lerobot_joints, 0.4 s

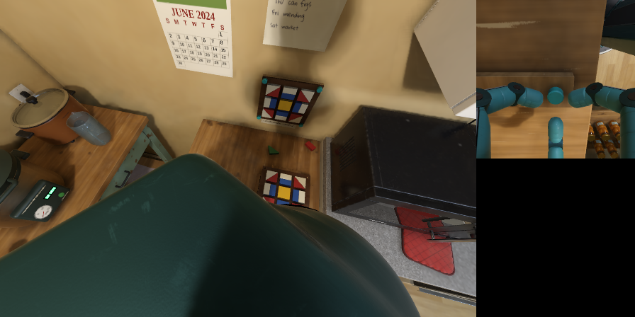R joints -104 0 99 -41 -101 -92, 76 303 42, 0 0 -100, -99 -15 0, 33, tips 0 -25 136, 21 12 136, -22 12 137. Torso joints 831. Base. Head 54 62. Camera 68 52 846, 27 37 -89, 81 -59 0
{"j1.pos": -104.2, "j2.pos": 0.4, "j3.pos": 99.1, "j4.pos": -40.8, "j5.pos": -100.8, "j6.pos": -92.0, "grip.pos": 22, "thumb_x.pos": 0.0, "thumb_y.pos": -25.0, "thumb_z.pos": 135.9, "index_x.pos": 21.3, "index_y.pos": 12.3, "index_z.pos": 136.4, "middle_x.pos": -21.6, "middle_y.pos": 12.4, "middle_z.pos": 136.7, "t1.pos": 830.9, "forward.pos": 0.0, "left.pos": 0.0, "turn_left.pos": 0.0, "pan.pos": 53.7, "tilt.pos": 62.4}

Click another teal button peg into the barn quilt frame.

{"j1.pos": -104.2, "j2.pos": 0.6, "j3.pos": 94.6, "j4.pos": -40.4, "j5.pos": -97.5, "j6.pos": -89.1, "grip.pos": 22, "thumb_x.pos": 0.0, "thumb_y.pos": -24.8, "thumb_z.pos": 135.9, "index_x.pos": 21.5, "index_y.pos": 12.2, "index_z.pos": 136.5, "middle_x.pos": -21.8, "middle_y.pos": 12.4, "middle_z.pos": 136.8, "t1.pos": 830.9, "forward.pos": 0.0, "left.pos": 0.0, "turn_left.pos": 0.0, "pan.pos": 53.6, "tilt.pos": 62.4}
